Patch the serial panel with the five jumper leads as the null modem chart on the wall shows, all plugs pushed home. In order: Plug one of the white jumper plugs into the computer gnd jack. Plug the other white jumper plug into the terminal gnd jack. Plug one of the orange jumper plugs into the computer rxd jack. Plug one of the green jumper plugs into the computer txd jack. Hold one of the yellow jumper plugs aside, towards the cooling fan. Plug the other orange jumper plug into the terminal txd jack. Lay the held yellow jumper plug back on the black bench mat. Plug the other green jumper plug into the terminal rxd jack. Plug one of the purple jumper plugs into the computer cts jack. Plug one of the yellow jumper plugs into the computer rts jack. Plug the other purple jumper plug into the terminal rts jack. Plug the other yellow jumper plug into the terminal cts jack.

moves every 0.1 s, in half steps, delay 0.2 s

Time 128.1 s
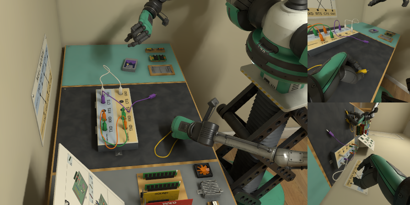C539 R488655539423557473533500406014t515527624i515568626m506543574r490540566l479539559e584623620 L547702469529573562591499458000t517466625i516444626m506457572r490460564l479461558e625649386

L499482502t501473488m500500497r500500497e495488495
L489458507m500500497r500500497l500500498e490482494
L471430515494504510500t501481493i503521491m500500497r500500497l500500498e472476496
L454416523486510518500t501488496i502514495m500500497l500500498e451472503
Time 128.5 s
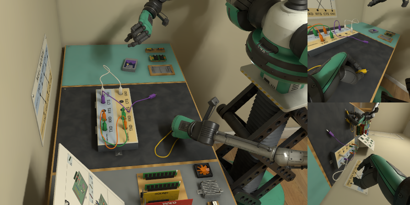C539 R488655539423557473533500406014t515527624i515568626m506543574r490540566l479539559e584623620 L546699470529573562591499458000t516464624i516444626m506457569r490460561l479461555e624647385

L438416531474518531500m500500497r500499497l500499498e433470512
L428426536467524541500m500500497l500499498e423466522
L426440536462526546500t503487496
L424446537460528549500t503484495i503517493m500499498r499499499l500499499
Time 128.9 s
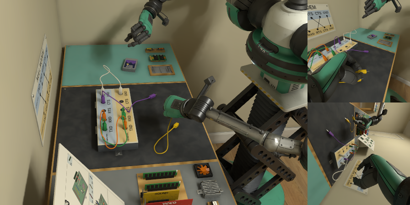C539 R488655539423557473533500406014t515527624i515568626m506543574r490540566l479539559e584623620 L534683475520586546585509447000t515465624i516443626m506457565r490459558l479460553e611641387

L424454533460528549500t503482494i504520492l500499499
L421458529460526549500t503479492i504522491m500499499r500499499
L417464524462526548500t503476491i502524489r500498499l500499499
L416470520462526548500t505474489i498526486
